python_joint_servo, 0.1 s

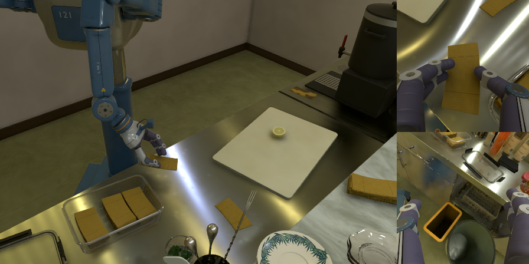R joints 111 37 67 49 -68 -68, 624 -322 166, 29 81 -52, 94 -12 33, 126, tips 0 -75 146, 12 74 147, -12 74 147. L joints 121 -10 105 -59 -39 -122, 485 324 99, -4 63 -78, 100 -5 -9, 34, tips 0 26 145, 12 -20 145, -12 -31 147. Torso joints 838. Camera 1290 490 816, -80 -5 -60, -9 100 4
right.servo_j([1.941, 0.645, 1.170, 0.853, -1.183, -1.179])
right.gripper.move(0.126)
right.move_thumb(0.000, -0.075, 0.146)
right.move_index(0.012, 0.074, 0.147)
right.move_middle(-0.012, 0.074, 0.147)
left.servo_j([2.112, -0.181, 1.841, -1.022, -0.689, -2.121])
left.gripper.move(0.034)
left.move_thumb(0.000, 0.026, 0.145)
left.move_index(0.012, -0.020, 0.145)
left.move_middle(-0.012, -0.031, 0.147)
torso.move(0.838)

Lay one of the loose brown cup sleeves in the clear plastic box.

left.servo_j([2.140, -0.230, 1.839, -1.080, -0.628, -2.182])
left.gripper.move(0.019)
left.move_thumb(0.000, 0.017, 0.143)
left.move_index(0.012, -0.019, 0.145)
left.move_middle(-0.012, -0.020, 0.145)
